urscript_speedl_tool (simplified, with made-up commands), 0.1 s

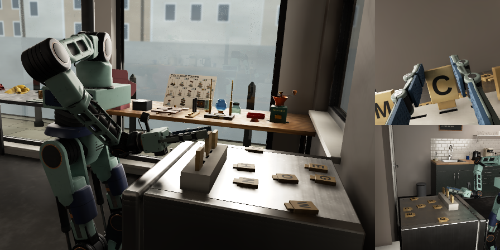R 55 232 923, 93 -25 -26, -28 -2 -96, 45. Base. Camera 1205, 1 22 98, 100 -4 0

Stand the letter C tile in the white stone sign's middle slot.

speedl(in_tool([-0.026, -0.005, -0.005, 0.00, 0.00, 0.00]), a=5)
rq_move(190)
set_base([0.000, 0.000, 0.00])
